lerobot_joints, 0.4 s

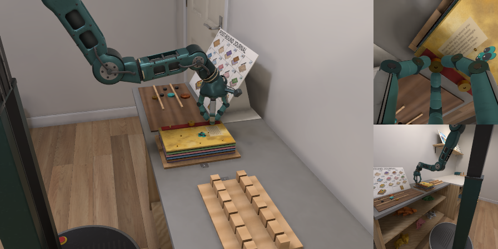R joints -1 18 81 7 -59 169, 551 23 77, 0 0 -100, -98 -19 0, 23, tips 0 -18 151, 17 10 152, -18 11 152. Torso joints 785. Base. Camera 212 -948 630, 21 84 -49, 97 -25 0
{"j1.pos": -1.4, "j2.pos": 17.5, "j3.pos": 80.7, "j4.pos": 7.1, "j5.pos": -58.5, "j6.pos": 169.1, "grip.pos": 15, "thumb_x.pos": 0.0, "thumb_y.pos": -18.4, "thumb_z.pos": 151.0, "index_x.pos": 16.6, "index_y.pos": 9.6, "index_z.pos": 151.6, "middle_x.pos": -18.4, "middle_y.pos": 10.6, "middle_z.pos": 152.1, "t1.pos": 785.4, "forward.pos": 0.0, "left.pos": 0.0, "turn_left.pos": 0.0}

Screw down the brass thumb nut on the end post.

{"j1.pos": -1.4, "j2.pos": 17.5, "j3.pos": 80.8, "j4.pos": 7.0, "j5.pos": -58.6, "j6.pos": 169.2, "grip.pos": 23, "thumb_x.pos": 0.0, "thumb_y.pos": -24.4, "thumb_z.pos": 152.0, "index_x.pos": 21.6, "index_y.pos": 12.6, "index_z.pos": 151.6, "middle_x.pos": -22.4, "middle_y.pos": 12.6, "middle_z.pos": 152.1, "t1.pos": 785.4, "forward.pos": 0.0, "left.pos": 0.0, "turn_left.pos": 0.0}
